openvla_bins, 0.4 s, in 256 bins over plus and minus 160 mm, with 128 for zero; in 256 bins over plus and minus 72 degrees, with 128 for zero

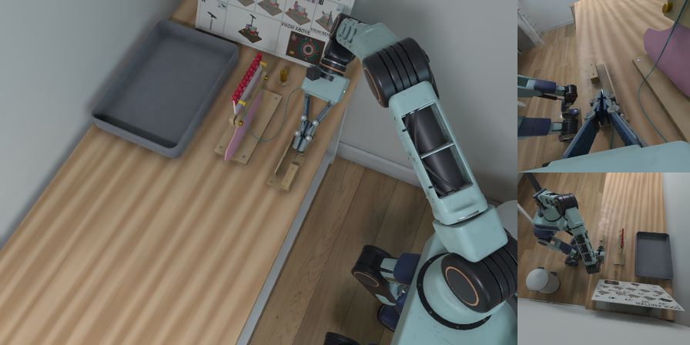R 104 -73 1171, -36 90 26, -88 -42 22, 1. Base. Camera 1825, -3 -45 -89

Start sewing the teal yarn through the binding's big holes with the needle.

133 122 118 128 128 128 1 128 128 128
